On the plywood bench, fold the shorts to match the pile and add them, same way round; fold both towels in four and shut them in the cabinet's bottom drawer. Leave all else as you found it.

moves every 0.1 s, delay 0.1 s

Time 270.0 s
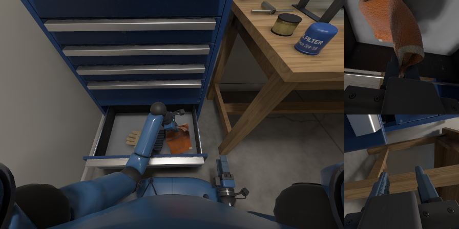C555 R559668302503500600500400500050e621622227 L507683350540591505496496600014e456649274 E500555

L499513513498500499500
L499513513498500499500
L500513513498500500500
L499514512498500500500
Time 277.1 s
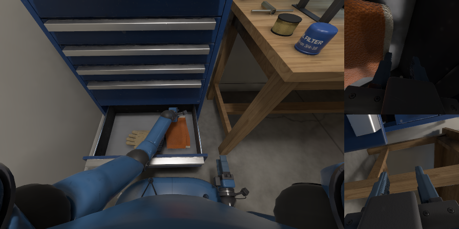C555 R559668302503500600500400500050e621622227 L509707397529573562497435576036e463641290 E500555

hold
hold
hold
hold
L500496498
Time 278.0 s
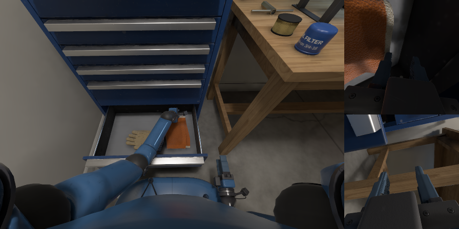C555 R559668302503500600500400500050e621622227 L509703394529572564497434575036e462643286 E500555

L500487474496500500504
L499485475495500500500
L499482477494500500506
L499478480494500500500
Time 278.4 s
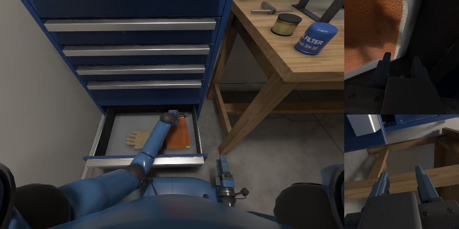C555 R559668302503500600500400500050e621622227 L509697383529576559497439579042e459648276 E500555

L499477481494500500500
L499476483495500500500
L498476484496500500503
L498476485497499501500
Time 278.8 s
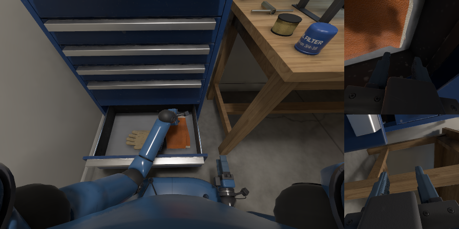C555 R559668302503500600500400500050e621622227 L508687374529580553497446584045e458650272 E500555

L498475486498499501500
L497474486498499502500
L497474487499499502503
L497474488499499502500
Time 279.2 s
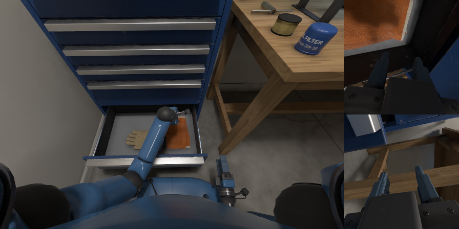C555 R559668302503500600500400500050e621622227 L507675368526582551497448586048e458650270 E500555

L497474489
L497475491499499501500
L497478492499499501500
L498483494499500501500
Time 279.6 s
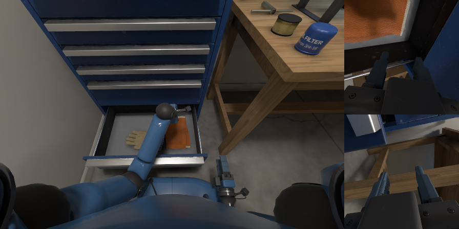C555 R559668302503500600500400500050e621622227 L506664363524583550497449586048e458650270 E500555

L499488496499500501500
L499494499
hold
L500499500
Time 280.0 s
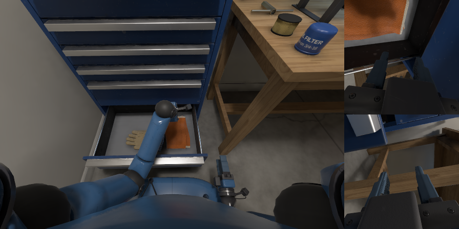C555 R559668302503500600500400500050e621622227 L505660362523584549497450587048e459650271 E500555

hold
R499498500501500500500
R495487501506500500500 L499498500502500500500
R489475501511500500500e493506494 L497495500504499501500
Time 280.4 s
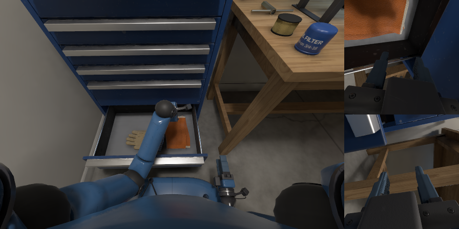C555 R558667302504498600500400498050e620623227 L505659362523584550497450586048e459650271 E500555

R482470502512500501500e486510482 L495491500506499501500
R477470505510500501500 L493487499508499501500
R473473509508500500500 L491485499509498501500
R472476512507499500500 L491484499510498501500
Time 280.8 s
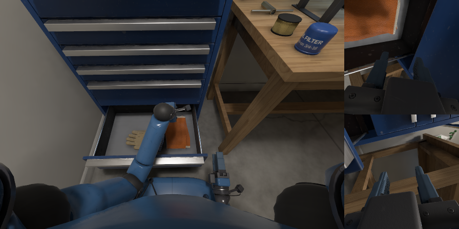C555 R550654304504482598501402482050e615627222 L502655361521579558496441581048e458651268 E500555

R473478515505499500500 L491484499511498502500
R475480517 L491483499511498502500
R478482520501499500500 L490483499511498502500
R480483522 L491483499511498501500
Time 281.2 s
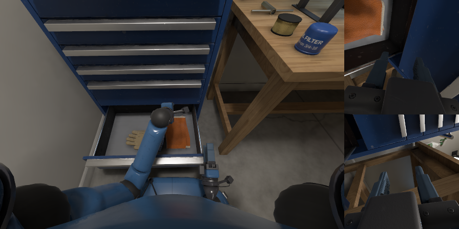C555 R538645311503477597501403476050e603634215 L498647361517568571496428570048e456652263 E500555

R483484524 L491484499511498501500
R486485525498499500500 L491484499511498502500
R489485526497499500500 L491484499511498502500
R491485527497499500500 L491483499511498501500
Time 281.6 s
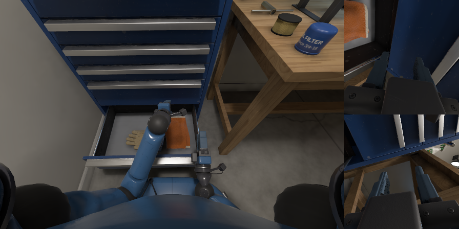C555 R531638322502478597501403478050e590641212 L494640360513556582496418556048e453654257 E500555

R494486528497500499500 L490484499511498501500
R497486528496500499500 L490484499511498502500
R500486527496499500500 L491483500511498502500
R502486527496499500500 L491483499511497501500
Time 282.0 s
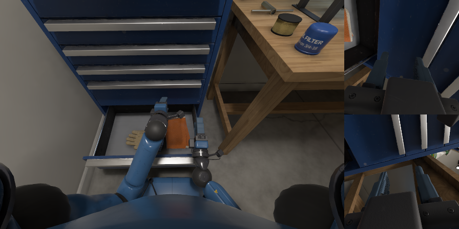C555 R529631335502483598500402483050e577646213 L490633360509541591496409542048e450655252 E500555

R505486526495500500500 L491484499511497501500
R508485525495500500500 L491484499511498502500
R510485523496499500500 L490483499511498502500
R512485522496499500500 L490483499511498502500
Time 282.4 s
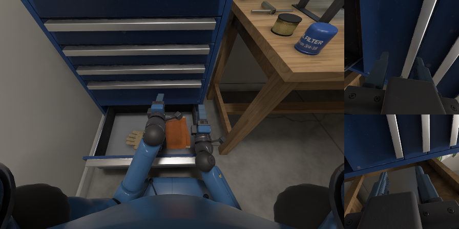C555 R532625346501489599500401489050e566650218 L486625360505525597497403526048e447655248 E500555

R515485521495500499500 L491483499511498501500
R516485519495500499500 L491484499511498501500
R515486515495500500500 L491485499510498502500
R514487512496500500500 L492486500509498501500
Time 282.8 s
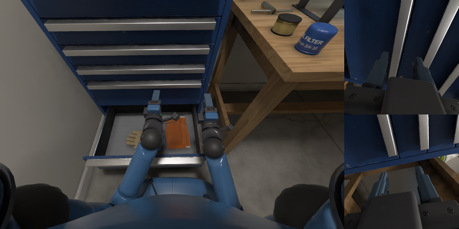C555 R538618355501496600500400496050e558653226 L481618359502509600499400509048e445655244 E500555

R512490509497499500500 L494490500507499501500
R508494505 L496494499504499501500
R504497502499500500500 L498496499502500500500
L500498500501500500500
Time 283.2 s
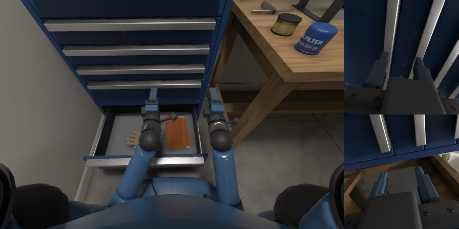C555 R543614359500500600500400500050e555654232 L479614359500500600500400500048e443655242 E500555

hold
hold
hold
R500498500 L500498500
R500495500e500495500 L500495500e500495500
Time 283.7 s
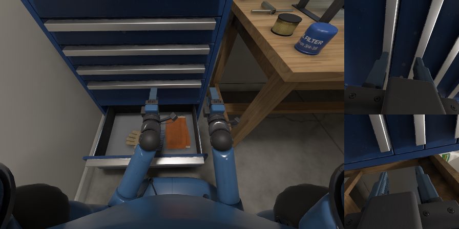C555 R543614359500500600500400500050e555654232 L479614359500500600500400500048e443655242 E500555

R500492500e500491499 L500492500e499491499
R500489500e500488499 L500489500e499488499
R500486500e500486500 L500487500e500486499
R500483500e500482500 L500483500e500483499
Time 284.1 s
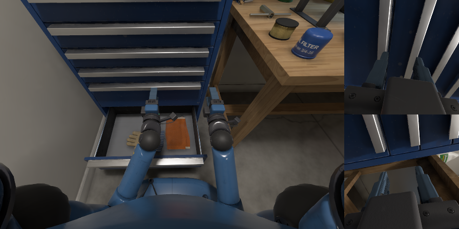C555 R543614359500500600500400500050e555655232 L479614359500500600500400500048e443656242 E500555

R500480500e500480500 L500480500e500480500
R500477500e500479501 L500477500e500479501
R500475500e500480502 L500475500e501479502
R500475500e500480502 L500475500e501480502
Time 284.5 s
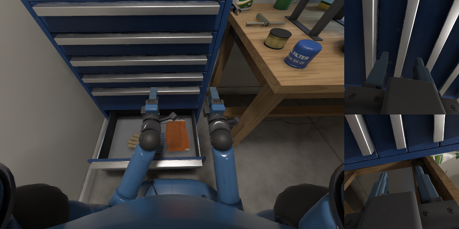C555 R543613359500500600500400500050e555655233 L479613359500500600500400500048e444656242 E500555

R500477500e500480501 L500477500e500480501
R500480500e500480499 L500480500e500480499
R500481500e500480499 L500481500e499480499
R500481499e500480499 L500480500e499480499
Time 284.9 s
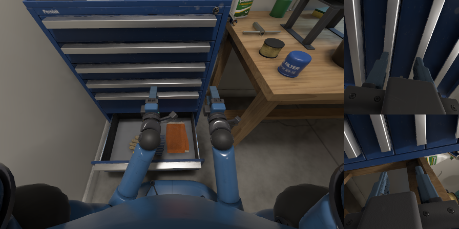C555 R543612359500500600500400500050e555656233 L479612359500500600500400500048e444656243 E500555

R500480499e500480500 L500479500e500480500
R500479500e500480501 L500479500e500480500
R500480500e500480500 L500480500e499480499
R500480500e500480500 L500480500e500480499
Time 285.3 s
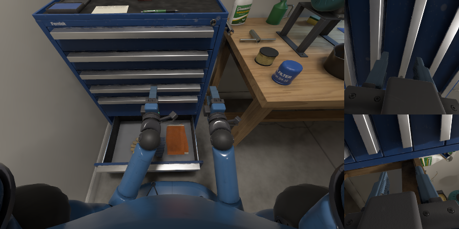C555 R543612359500500600500400500050e555656233 L479612359500500600500400500048e444656243 E500555

R500480500e500480500 L500480500e499480499
R500479500e500480501 L500479500e500480500
R500479500e500480500 L500480500e500480499
R500480500e500480500 L500480499e499480499
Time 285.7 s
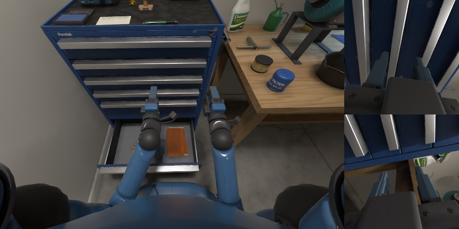C555 R543612359500500600500400500050e555656233 L479612359500500600500400500048e444656243 E500555

R500481500e500480499 L500481499e499480499
R500479500e500480500 L500479500e500480500
R500479500e500480500 L500479500e500480500
R500480500e500480499 L499480500e500480500
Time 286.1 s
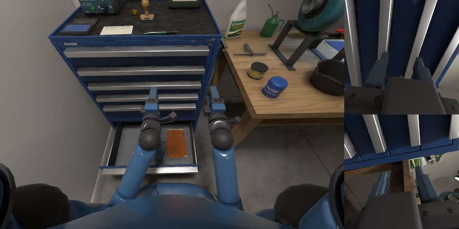C555 R543612359500500600500400500050e555656233 L479612359500500600500400500048e444656243 E500555

R500481500e500480499 L500481500e500480499
R500479500e500480500 L500479500e500480500
R500480500e500480500 L500480500e500480500
R500481500e500480499 L500481500e500480499
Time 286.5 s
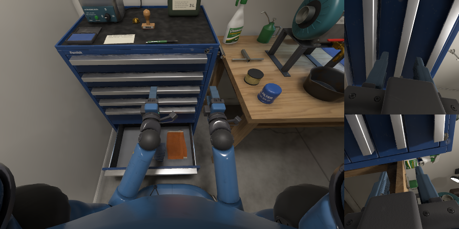C555 R543612359500500600500400500050e555656233 L479612359500500600500400500048e444656243 E500555

R500480500e500480500 L500480500e500480500
R500480499e500480500 L500480500e500480500
R500479499e500480500 L500479500e500480500
R500479500e500480500 L500479500e500480500
